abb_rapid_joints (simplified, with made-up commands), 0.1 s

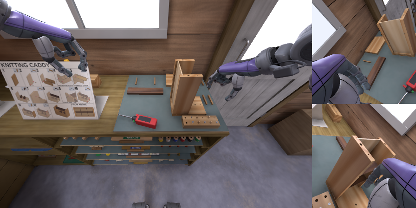R joints 72 69 -29 124 80 -78 14, 451 -234 239, 0 0 -100, 84 54 0, 42, tips 15 9 125, 15 89 125, 6 44 74, -10 40 66. L joints 102 71 -45 118 95 -85 12, 442 242 335, 0 0 -100, -82 58 0, 24, tips 15 -27 124, 24 -66 125, 7 -67 125, -10 -40 66. Torso joints 440. Base. Head 0 49. Camera 161 0 501, 66 0 -75, 0 -100 0
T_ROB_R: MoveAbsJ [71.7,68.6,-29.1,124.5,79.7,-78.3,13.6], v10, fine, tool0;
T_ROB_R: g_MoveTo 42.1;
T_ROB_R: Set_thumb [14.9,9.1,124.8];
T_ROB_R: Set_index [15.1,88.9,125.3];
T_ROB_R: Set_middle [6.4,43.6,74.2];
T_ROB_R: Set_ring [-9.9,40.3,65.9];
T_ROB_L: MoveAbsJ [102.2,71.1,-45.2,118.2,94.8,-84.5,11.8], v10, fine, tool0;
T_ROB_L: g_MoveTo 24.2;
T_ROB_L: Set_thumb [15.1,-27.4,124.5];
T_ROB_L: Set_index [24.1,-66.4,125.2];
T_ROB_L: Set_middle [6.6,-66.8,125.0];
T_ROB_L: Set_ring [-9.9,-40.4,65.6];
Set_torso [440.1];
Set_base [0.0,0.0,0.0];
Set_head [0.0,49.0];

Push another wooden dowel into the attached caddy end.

T_ROB_R: MoveAbsJ [64.5,67.9,-31.9,125.2,71.8,-71.6,15.0], v300, fine, tool0;
T_ROB_R: g_MoveTo 27.3;
T_ROB_R: Set_thumb [14.9,19.1,124.8];
T_ROB_R: Set_index [15.1,76.9,125.3];
T_ROB_R: Set_middle [6.5,43.6,74.1];
T_ROB_L: g_MoveTo 24.5;
T_ROB_L: Set_thumb [15.1,-27.7,124.5];
T_ROB_L: Set_index [24.1,-66.4,125.1];
T_ROB_L: Set_ring [-9.9,-40.4,65.7];
Set_base [0.0,-0.2,0.0];
Set_head [-0.1,48.8];
